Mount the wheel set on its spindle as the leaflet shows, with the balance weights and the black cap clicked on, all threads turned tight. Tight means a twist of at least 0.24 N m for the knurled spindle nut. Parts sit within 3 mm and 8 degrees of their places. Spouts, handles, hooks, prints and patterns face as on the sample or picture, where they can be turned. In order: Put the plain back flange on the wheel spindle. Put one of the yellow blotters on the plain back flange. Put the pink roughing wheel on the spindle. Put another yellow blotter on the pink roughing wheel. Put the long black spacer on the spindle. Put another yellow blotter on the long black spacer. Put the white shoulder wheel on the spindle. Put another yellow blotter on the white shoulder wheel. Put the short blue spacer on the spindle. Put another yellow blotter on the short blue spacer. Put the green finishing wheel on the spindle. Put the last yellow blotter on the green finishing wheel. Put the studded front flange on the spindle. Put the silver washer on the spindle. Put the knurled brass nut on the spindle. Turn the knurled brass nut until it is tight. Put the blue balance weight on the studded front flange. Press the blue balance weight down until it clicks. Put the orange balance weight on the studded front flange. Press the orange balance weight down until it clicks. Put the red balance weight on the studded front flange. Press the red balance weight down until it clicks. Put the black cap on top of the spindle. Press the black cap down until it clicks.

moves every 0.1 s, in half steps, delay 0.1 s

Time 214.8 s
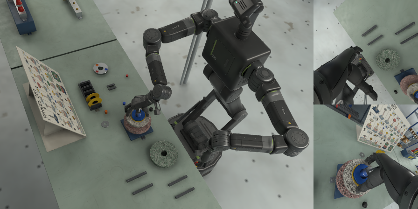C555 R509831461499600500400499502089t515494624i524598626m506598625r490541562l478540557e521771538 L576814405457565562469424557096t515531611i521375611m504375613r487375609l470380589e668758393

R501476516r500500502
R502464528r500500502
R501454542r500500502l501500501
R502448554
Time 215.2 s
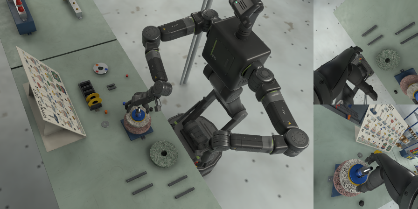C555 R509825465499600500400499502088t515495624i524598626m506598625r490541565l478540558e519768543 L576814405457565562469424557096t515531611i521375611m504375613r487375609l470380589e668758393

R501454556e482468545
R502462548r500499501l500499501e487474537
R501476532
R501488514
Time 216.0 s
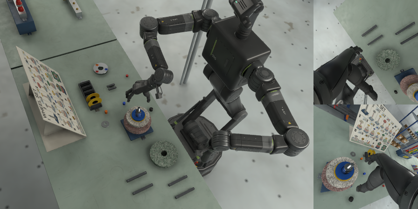C555 R509817474499600500400499502088t515495624i524598626m506598625r490540566l479539560e516763551 L576814405457565562469424557096t515531611i521375611m504375613r487375609l470380589e668758393

R470500518496514504500t500510500i500493500m500491500
R450504526494526503500t500513500i500489500m500488500
R440504527490532505500t500513500i500490500m500488500
R431506532489536507500t500512500i500490500m500488500
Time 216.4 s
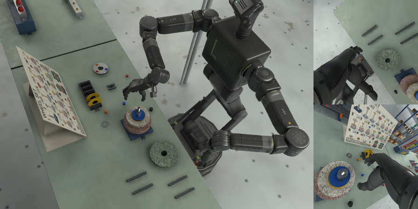C555 R500818478496600497401497517063t515509624i524588626m506586625r490540566l479539560e516765554 L576814406457565562469424557096t515531611i521375611m504375613r487375609l470380589e668758393

R429506532487536507500t500512500i500490500m500488500
R425508534487538507500t500510500i500490500m500488500e499508516
R427508534487538507500t500509500i500488500m500488500e499506512
R425506534489538507500t500509500i500487500m500489500e500504504
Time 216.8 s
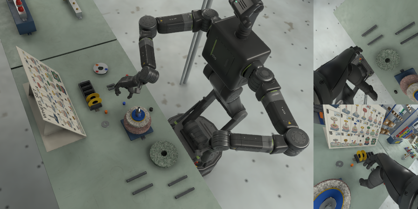C555 R485819483490599490409495542036t515522624i524575626m506571625r490540566l479539560e515766557 L576814406457565562469424557096t515531611i521375611m504375613r487375609l470380589e668758393

R427508534489538507500t500509500i500491500m500495500
R427506534489538507500t500503500i500493500m500496500
R427506534487538507500t500503500
R425506534487538507500t501502499i500496499m500497499r500500499l500500499
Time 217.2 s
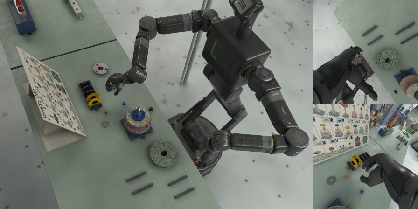C555 R470821489483598486423495564020t515528624i524564626m506564625r490540566l479539560e516768557 L576814405457565562469424557096t515531611i521375611m504375613r487375609l470380589e668758393

R425506532487538509500t500501500i500499499m501500500r500501500l500501500
R427508532489538509500t500501500
R431508530489536507500m500501500
R437520529490532505500
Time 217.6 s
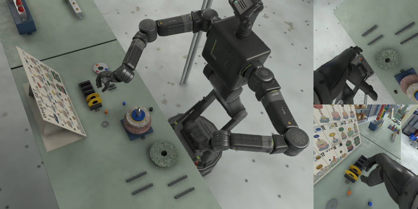C555 R455823495474595484442498582018t515530624i524563625m507563625r490541566l478539560e517771553 L576814405457565562469424557096t515531611i521375611m504375613r487375609l470380589e668758393

R450534524492526505500r500499500
R471544516496516504500e511516469
R489540507
R498522502
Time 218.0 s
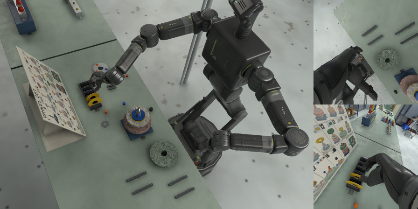C555 R448831498471594484453500588018t515530624i524563625m506564625r490540566l478540560e519774547 L576814405457565562469424557096t515531611i521375611m504375613r487375609l470380589e668758393

hold
hold
hold
R502514504
R504530504498500502500
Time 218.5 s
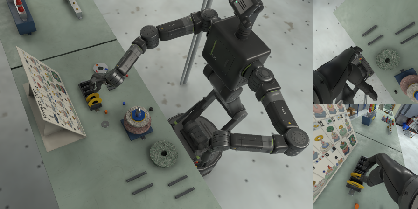C555 R448833498470594484453500588018t515530624i524563625m506564625r490540566l478540560e519775547 L576814405457565562469424557096t515531611i521375611m504375613r487375609l470380589e668758393

R504540504
R502536504
R502532504
R502526502
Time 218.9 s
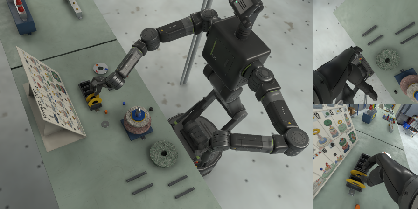C555 R448840498470594484453500588018t515530624i524563625m506564625r490540566l478540560e520779546 L576814405457565562469424557096t515531611i521375611m504375613r487375609l470380589e668758393

R502514502
hold
R502498504
hold
hold
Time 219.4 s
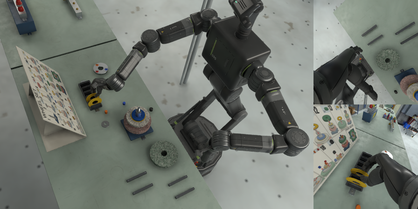C555 R448842498470594483453500588018t515530624i524563625m506564625r490540566l478540560e521780546 L576814405457565562469424557096t515531611i521375611m504375613r487375609l470380589e668758393

Rt500504500i500496500m500496500
hold
Rt500504500i500496500m500496500
Rt500504500i500496500m500496500
Rt500504500i500496500m500496500
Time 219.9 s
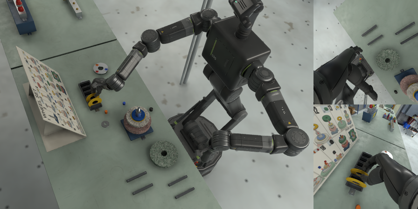C555 R448842498470594484453500588010t515534624i524559625m506559625r490540566l478540560e521780546 L576814405457565562469424557096t515531611i521375611m504375613r487375609l470380589e668758393

Rt500504500i500496500m500496500
Rt500504500i500496500m500495500
Rt500504500i500496500m500495500
Ri500496500m500496500
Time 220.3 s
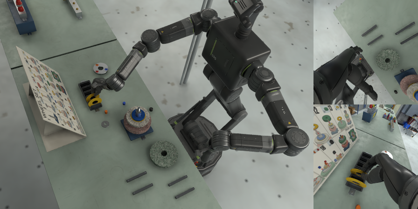C555 R448842498470594483453500588000t515539625i524554625m506554625r490540566l478540560e521780546 L576814405457565562469424557096t515531611i521375611m504375613r487375609l470380589e668758393

Rt500504498i499499499m500499499l501500499
Rt501509497i499498499m500498498r500500497l500500497
Rl501500497
Rt501509497i499496498m500496498r500500497
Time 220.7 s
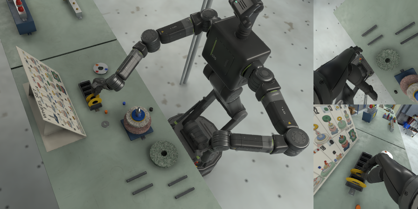C555 R448842498470594484453500588000t515540624i524554625m506553625r490540564l479540558e521780546 L576814405457565562469424557096t515531611i521375611m504375613r487375609l470380589e668758393

Ri499495498r500500497l501501498
Rr500500497l500500498
Rm499496498r500500497l500500498
Rr500500497l500500498
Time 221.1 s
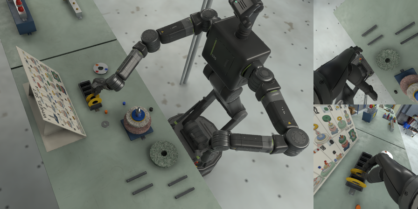C555 R448842498470594484453500588000t515540624i524553625m507553625r490540560l479540555e521780546 L576814405457565562469424557096t515531611i521375611m504375613r487375609l470380589e668758393

R502494502
R502478502r500501498l500501498
R502460504
R509442509
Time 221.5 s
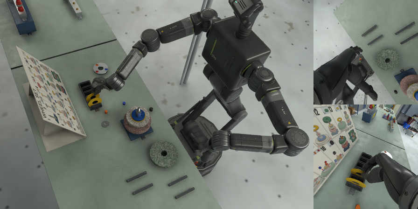C555 R448839498469594484453500588000t515540624i524553625m506553625r491540558l479541552e520778547 L576814405457565562469424557096t515531611i521375611m504375613r487375609l470380589e668758393

R521430514r499501499l500501498e481464541
R532422521e480462553
R538422523e482462551
R543430518495498494500r500501499
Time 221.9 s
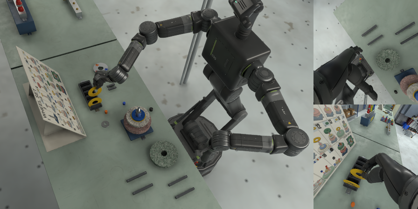C555 R454825501469594483453500588000t515540624i524553625m506553625r490541557l478542551e516772557 L576814406457565562469424557096t515531611i521375611m504375613r487375609l470380589e668758393

R545440510487496487500
R542460499478494480500
R539480491474494476500
R535490487470494473500
